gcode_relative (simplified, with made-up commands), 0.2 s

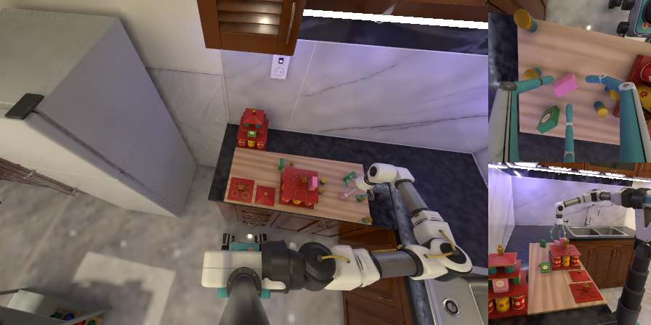R 388 -601 102, 0 0 -100, 46 89 0, 76, tips 0 -45 199, 39 22 200, -39 22 200. Base. Camera 39 -12 1137, 46 2 -89, 2 -100 -1

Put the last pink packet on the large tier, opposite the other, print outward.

G91 G1 X-0.1 Y-0.9 Z-11.2 A0.0 B0.3 C0.0 S62.8
M100 (thumb) 0.0 9.1 0.0
M100 (index) -7.2 -4.4 0.0
M100 (middle) 8.7 -3.7 0.0
